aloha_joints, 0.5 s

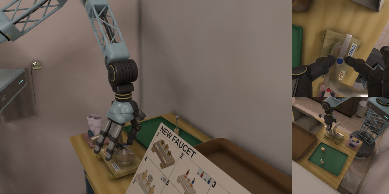R joints -24 53 -53 116 62 46 77, 620 -164 927, -1 -1 -100, -80 -60 1, 21, tips 0 -24 175, 30 98 176, 0 21 177, -30 105 172. Torso joints 594. Camera 598 -1047 1453, 11 93 -36, 99 -12 -1
[-0.425, 0.931, -0.919, 2.017, 1.080, 0.798, 1.338, 0.14, 0.000, -0.024, 0.175, 0.030, 0.098, 0.176, 0.000, 0.021, 0.177, -0.030, 0.105, 0.172, 0.594]

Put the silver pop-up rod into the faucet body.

[-0.520, 0.908, -0.948, 1.904, 0.967, 0.879, 1.385, 0.21, 0.000, -0.029, 0.176, 0.030, 0.120, 0.161, 0.000, 0.026, 0.177, -0.030, 0.119, 0.162, 0.595]
